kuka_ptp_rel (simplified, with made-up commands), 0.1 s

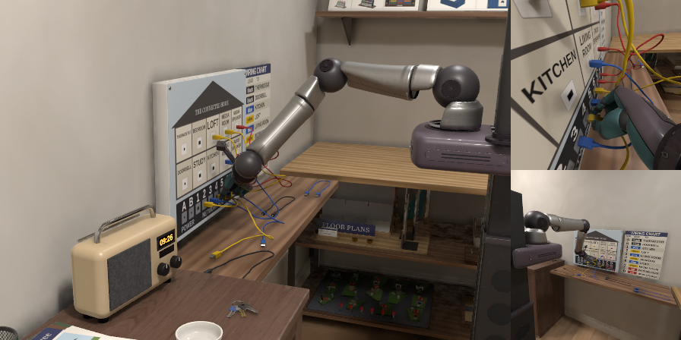R joints 12 88 39 66 59 -72 5, 726 -43 114, 66 -11 -74, -11 -99 6, 0, tips 8 40 122, 16 62 127, 6 45 63, -10 43 56, -22 42 51. Torso joints 865. Base. Camera 57 1600 624, 31 -92 -24, -95 -32 1

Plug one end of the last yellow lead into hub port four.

PTP_REL {A1 0.04, A2 -0.13, A3 -0.03, A4 0.36, A5 -0.01, A6 -0.11, A7 0.22}
GRIP(0.1)
